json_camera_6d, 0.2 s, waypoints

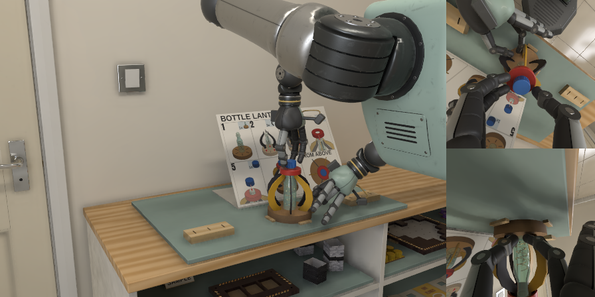R 244 154 1183, -77 62 17, -3 23 -97, 6, tips 0 -13 144, 23 101 131, 0 11 147, -23 102 130. L 181 28 1164, 1 97 22, -55 20 -82, 37, tips 0 29 145, 23 -26 146, 0 -26 147, -23 -102 129. Base. Camera 458, -1 -98 -22
{"right": {"position": [0.244, 0.154, 1.183], "rotation": [0.639, 0.753, 0.156, -0.035, 0.231, -0.972], "gripper": 0.006, "thumb": [0.000, -0.013, 0.144], "index": [0.023, 0.101, 0.131], "middle": [0.000, 0.011, 0.147], "ring": [-0.023, 0.102, 0.130]}, "left": {"position": [0.181, 0.028, 1.164], "rotation": [0.838, 0.110, -0.534, -0.545, 0.196, -0.815], "gripper": 0.037, "thumb": [0.000, 0.029, 0.145], "index": [0.023, -0.026, 0.146], "middle": [0.000, -0.026, 0.147], "ring": [-0.023, -0.102, 0.129]}, "base": [0.000, 0.000, 0.000]}

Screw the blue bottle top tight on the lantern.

{"right": {"position": [0.242, 0.164, 1.184], "rotation": [0.653, 0.744, 0.145, -0.035, 0.221, -0.975], "gripper": 0.030, "thumb": [0.000, -0.024, 0.148], "index": [0.023, 0.103, 0.129], "middle": [0.000, 0.024, 0.150], "ring": [-0.023, 0.104, 0.128]}, "left": {"position": [0.178, 0.029, 1.162], "rotation": [0.996, 0.002, -0.089, -0.088, 0.227, -0.970], "gripper": 0.037, "thumb": [0.000, 0.029, 0.145], "index": [0.023, -0.026, 0.146], "middle": [0.000, -0.026, 0.147], "ring": [-0.023, -0.102, 0.130]}, "base": [0.000, 0.000, 0.000]}
